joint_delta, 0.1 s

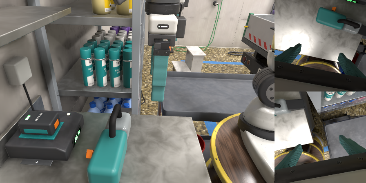R joints 17 -3 -1 96 -9 84 -17, 431 -333 342, 0 0 -100, 0 -100 0, 110. L joints -19 9 -1 90 -9 84 19, 508 74 336, 0 0 -100, 0 -100 0, 110. Camera 536 468 537, 3 -86 -50, -100 -5 2

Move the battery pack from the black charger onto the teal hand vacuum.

R492498509517504472519494 L512493494506500499482500
